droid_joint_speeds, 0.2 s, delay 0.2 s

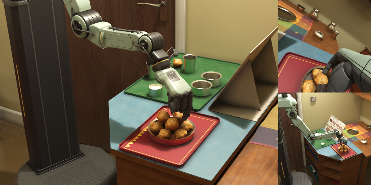R joints -9 24 73 -6 -60 10, 739 101 80, 0 0 -100, 100 0 0, 22, tips 20 26 149, 20 82 151, 8 53 81, -13 50 72. Torso joints 728. Camera 1797 -844 861, -72 53 -44, 60 80 -3

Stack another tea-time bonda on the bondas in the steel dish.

[0.00, 0.00, 0.15, 0.01, -0.16, -0.02, 0.76, 0.000, -0.023, 0.000, -0.005, 0.022, 0.002, 0.000, 0.000, 0.000, 0.000, 0.000, 0.000, 0.000]
